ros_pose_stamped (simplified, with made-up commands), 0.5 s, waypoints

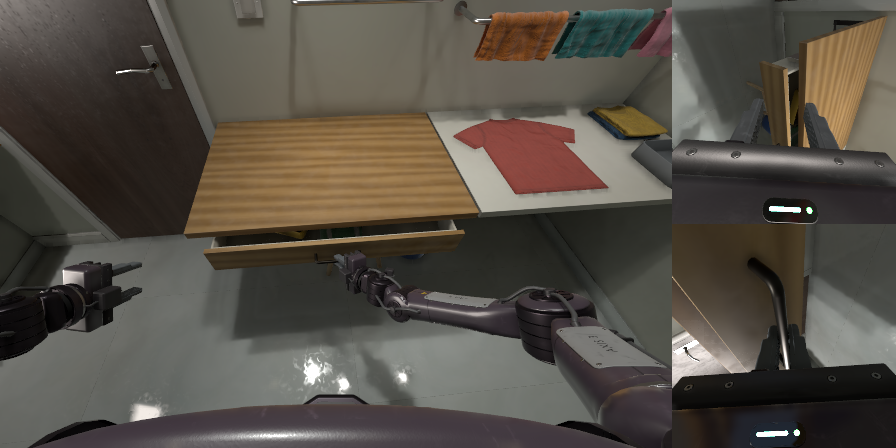R 567 -7 694, 71 50 -50, -55 -5 -83, 10. L 389 428 919, 70 -8 -71, 70 -8 71, 45. Base. Head 0 52. Camera 124 1 1445, 62 0 -79, 0 -100 0
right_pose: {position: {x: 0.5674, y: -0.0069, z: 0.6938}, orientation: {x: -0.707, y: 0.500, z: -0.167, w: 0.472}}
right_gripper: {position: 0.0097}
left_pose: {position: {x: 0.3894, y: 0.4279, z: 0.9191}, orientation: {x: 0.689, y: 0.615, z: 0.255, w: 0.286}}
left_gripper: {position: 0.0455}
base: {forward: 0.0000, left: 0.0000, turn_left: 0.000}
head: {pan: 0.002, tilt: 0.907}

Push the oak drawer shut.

right_pose: {position: {x: 0.6124, y: -0.0030, z: 0.6942}, orientation: {x: -0.703, y: 0.503, z: -0.175, w: 0.473}}
right_gripper: {position: 0.0002}
left_pose: {position: {x: 0.3906, y: 0.4283, z: 0.9183}, orientation: {x: 0.689, y: 0.616, z: 0.254, w: 0.286}}
head: {pan: 0.002, tilt: 0.905}
